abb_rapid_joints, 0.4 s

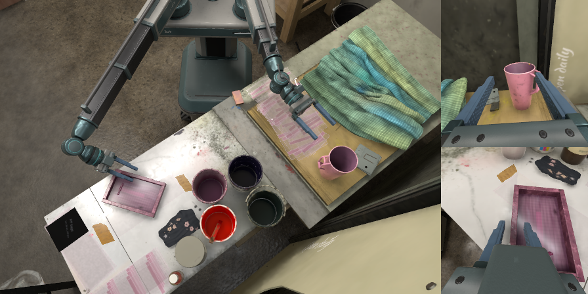R joints 20 195 212 46 -94 -94, 854 -281 44, 19 70 -69, 97 -25 1, 36. L joints 13 41 49 -84 -27 -95, 711 430 196, 77 64 -5, 64 -77 1, 80. Torso joints 419. Camera 1162 90 1153, -36 -2 -93, -3 100 -1
T_ROB_R: MoveAbsJ [20.2,194.8,212.3,46.5,-93.7,-94.0], vmax, fine, tool0;
T_ROB_R: g_MoveTo 36.0;
T_ROB_L: MoveAbsJ [12.9,40.5,48.5,-83.9,-26.8,-95.1], vmax, fine, tool0;
T_ROB_L: g_MoveTo 79.6;
Set_torso [419.3];

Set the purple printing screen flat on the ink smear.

T_ROB_R: MoveAbsJ [18.3,194.4,211.8,41.1,-92.3,-92.6], vmax, fine, tool0;
